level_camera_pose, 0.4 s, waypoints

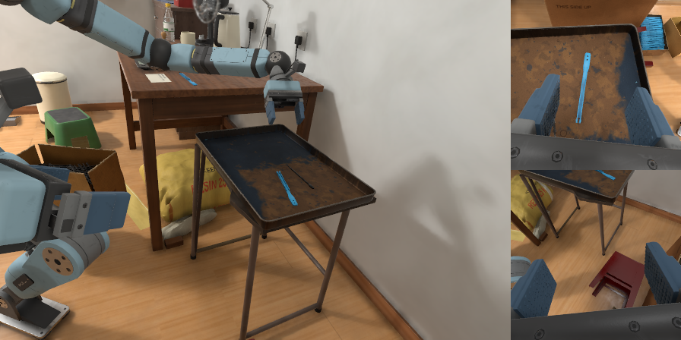R -173 215 284, 46 47 76, 87 -8 -48, 94. L 112 288 802, 17 65 -74, -98 1 -21, 70. Camera 1083, 5 50 87, 100 -9 0
R457554321546547576587492452094 L528572451517565426402501479070

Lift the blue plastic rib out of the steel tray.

L529576450515567427402500479070
